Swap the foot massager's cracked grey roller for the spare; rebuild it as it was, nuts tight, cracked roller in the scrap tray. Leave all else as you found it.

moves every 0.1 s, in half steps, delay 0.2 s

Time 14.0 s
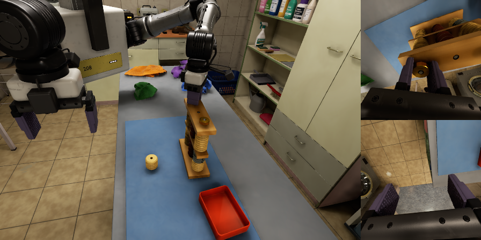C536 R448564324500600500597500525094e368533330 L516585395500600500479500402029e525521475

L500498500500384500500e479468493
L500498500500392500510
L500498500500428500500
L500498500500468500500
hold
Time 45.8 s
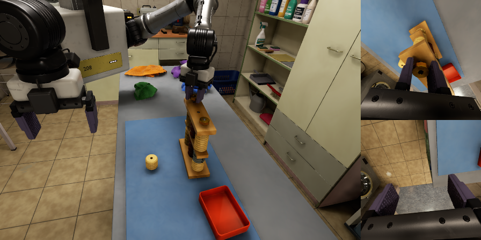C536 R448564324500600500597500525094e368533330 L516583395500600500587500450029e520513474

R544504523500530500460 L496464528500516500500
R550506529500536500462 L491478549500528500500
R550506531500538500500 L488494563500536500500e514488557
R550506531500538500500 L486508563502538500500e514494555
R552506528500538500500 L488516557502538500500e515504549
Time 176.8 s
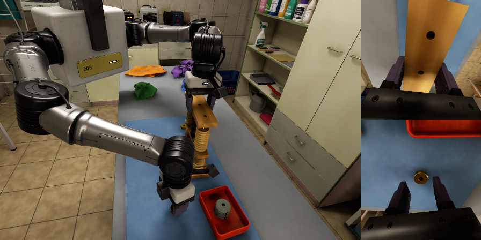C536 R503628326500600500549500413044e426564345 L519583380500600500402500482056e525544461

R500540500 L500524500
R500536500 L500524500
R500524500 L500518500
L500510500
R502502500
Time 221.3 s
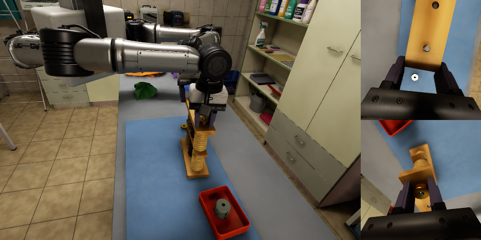C536 R521585364500600500400500500027e440538360 L516591404510587451402500481057e540555503

L500500500
hold
hold
R500494500500502500500 L500498502
R502478502500506500500 L496492504
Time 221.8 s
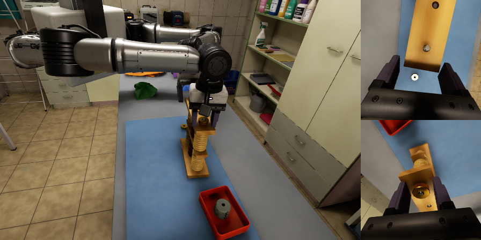C536 R521585364500600500400500500044e440538360 L516591404510587451402500481074e540555503

R504462504 L495484510500502500500
R504456502 L495472520
R502464500502484500500 L496468528500498500470
R500480500502442500500 L494476532504492502500
R500494500500404500500 L494494532508484503500
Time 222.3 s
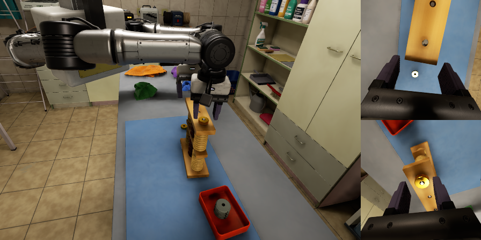C536 R522578364500600500400500502044e440535362 L515586407510587451402501482074e540554505

R500500500500390500500 L494518528510476505500
R500502500500386500500 L496536526513470507500
R500500500500386498500 L496546524515468509500
R500500500500386500500 L498546522515466509500
R500500500500386500500 L497548520515466509500
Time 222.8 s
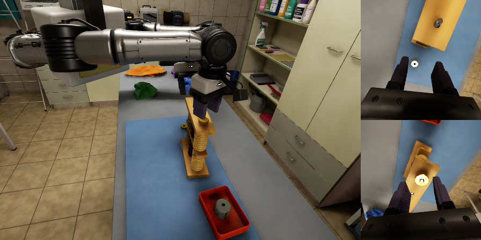C536 R522576365500600500427500432044e441536362 L514588414514590459406499466046e540552508

R500500500500386500500e500506498 L497548518515466509500e499510488
R500500500502386500500 L497548518515466511500
R500500500500404500500 L497546516513466511500
R500502500500446500500 L497548514513468511500
R500500500500482500500 L497548512511468513500
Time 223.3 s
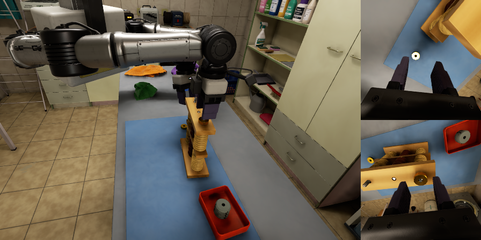C536 R522576365499600500529501404044e441537361 L513601420516596478423498437044e540556505

L497548510511466513500
L497548510511466513500
L497548508511468513500
L497550508509468513500
L496552506509468513500
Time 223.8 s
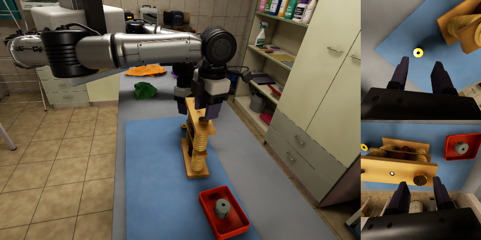C536 R522576365499600500543500410044e441538361 L512614423509599492445498416044e540563502

L496550506509472511500
L498542504507480508500e498518496
L498530502502490504500e498512496
L500516500500496502500e500502500
Le500500500
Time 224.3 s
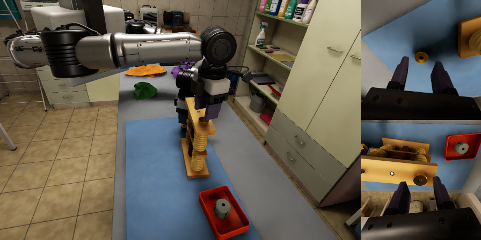C536 R522576365499600500543500410044e441538361 L511626424501600500467500406044e539570501

hold
hold
L500508500
L500518500
L500532500
L500538500
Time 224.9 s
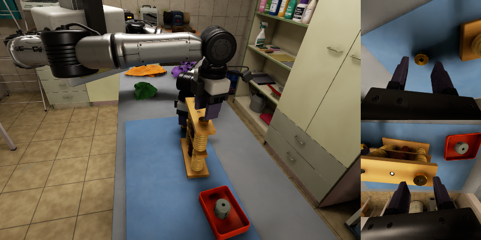C536 R522576365500600500543500410044e441538361 L511628424500600500467500405044e539571501

L500534502
L500524502
L500512500
hold
L500500500
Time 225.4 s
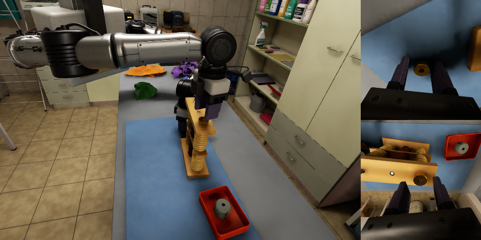C536 R522576365499600500543500410044e441538361 L511636425500600500467500406044e538575501

L500500500500500500460
L500500500500500500460
L500500500500500500460
hold
L500500500500500500464
hold
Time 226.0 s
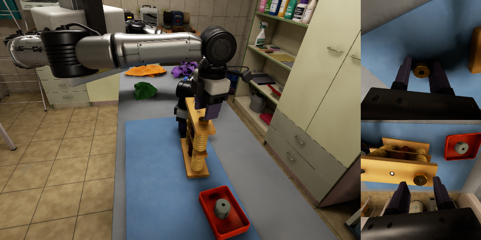C536 R522576365499600500543500410044e441538361 L511636424500600500467500406032e538575500

hold
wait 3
R495500486504500494507 L500488500
R490500469505500488500 L500474500500498500500
R482500439511500479500 L500446496500490500500
R476500419514502471500 L502424494500482500500
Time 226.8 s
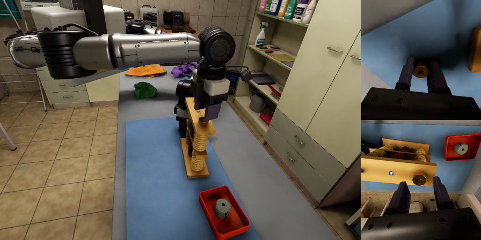C536 R521576363502600502543500410044e440538360 L511635425500600500467500405029e538575500

R473498406516502467500 L503412490500472500500
R473500406518502465500 L501414490500466500500e503454490
R474508420518502465500 L501414490500462500500
R478518437518502465500 L503414488500462500500
R484534465516502465500 L503416488502462500500
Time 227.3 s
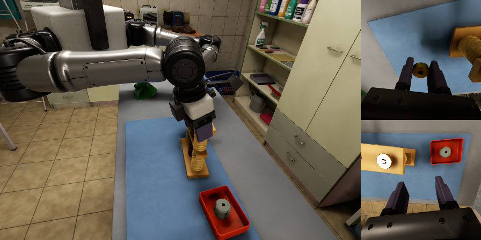C536 R515576342529595514541500409051e423543344 L512615423500600500489500401029e539567500

R489548489515502463500 L503414490500462500500
R495564518517500463500 L501416490500462500500
R499576538518500465500 L503416490500462500500e497452488
R500582552518502465500e451576485 L505420484500462500500e495448480
R502582556518502465500 L506428477500462500500
